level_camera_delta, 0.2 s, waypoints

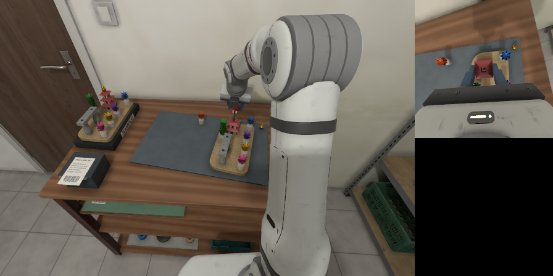R 116 491 668, 11 91 40, 96 1 -27, 39. Camera 651, 0 71 71, 100 0 0

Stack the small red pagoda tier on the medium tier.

R500502500500500500490
